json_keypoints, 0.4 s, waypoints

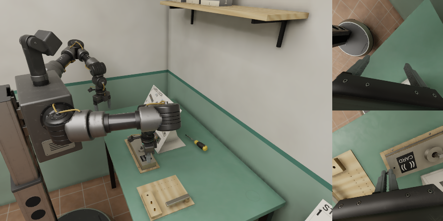R 434 -215 75, 0 -1 -100, 32 95 -1, 8. L 387 322 143, 0 0 -100, 92 39 0, 96. Base. Camera 5 -1038 874, 48 73 -48, 84 -54 1
{"right": {"points": [434.3, -213.9, 195.0, 429.7, -227.9, 75.1, 438.5, -201.6, 74.9]}, "left": {"points": [386.6, 322.7, 263.3, 440.4, 344.9, 143.4, 333.7, 299.8, 143.1]}, "base": [0.0, 0.0, 0.000]}

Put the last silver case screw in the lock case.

{"right": {"points": [442.7, -195.0, 192.8, 440.4, -204.5, 72.7, 445.7, -185.2, 72.8]}, "left": {"points": [386.2, 322.2, 263.7, 439.9, 344.4, 143.8, 333.3, 299.2, 143.5]}}
